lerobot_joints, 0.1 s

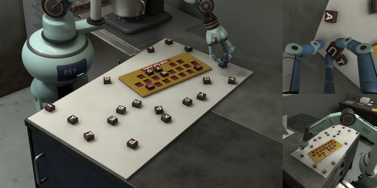R joints -47 48 72 -24 30 -132, 538 512 1005, 44 24 -86, -84 -21 -49, 27, tips 0 -20 145, 20 9 146, -21 10 146. Torso joints 322. Base. Camera 1744 -713 1962, -69 46 -56, 54 84 3
{"j1.pos": -46.6, "j2.pos": 48.1, "j3.pos": 72.0, "j4.pos": -23.6, "j5.pos": 30.1, "j6.pos": -132.5, "grip.pos": 19, "thumb_x.pos": 0.0, "thumb_y.pos": -20.1, "thumb_z.pos": 145.2, "index_x.pos": 19.7, "index_y.pos": 9.5, "index_z.pos": 146.1, "middle_x.pos": -20.6, "middle_y.pos": 9.8, "middle_z.pos": 145.9, "t1.pos": 321.9, "forward.pos": 0.0, "left.pos": 0.0, "turn_left.pos": 0.0}

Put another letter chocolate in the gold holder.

{"j1.pos": -46.2, "j2.pos": 44.2, "j3.pos": 77.1, "j4.pos": -24.8, "j5.pos": 39.2, "j6.pos": -116.2, "grip.pos": 9, "thumb_x.pos": 0.0, "thumb_y.pos": -20.8, "thumb_z.pos": 145.3, "index_x.pos": 14.4, "index_y.pos": 8.4, "index_z.pos": 144.4, "middle_x.pos": -15.2, "middle_y.pos": 8.8, "middle_z.pos": 144.3, "t1.pos": 321.9, "forward.pos": 0.0, "left.pos": -0.1, "turn_left.pos": 0.0}
